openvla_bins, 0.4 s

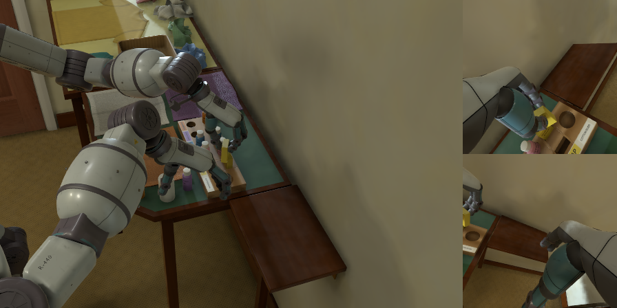R -92 84 1231, -3 73 68, 100 -1 6, 119, tips 21 -14 152, 30 130 154, 6 130 155. L -18 -27 1495, 1 74 67, -99 -10 13, 13, tips 22 -42 153, 30 -76 154, 5 -76 154. Base. Camera 1134, 3 -73 -68

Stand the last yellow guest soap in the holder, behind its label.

128 128 128 128 128 128 255 128 128 128 128 128 128 128 128 128 111 125 130 130 91 92 0 128 128 128 128 128 128 128 128 128 128 128 128
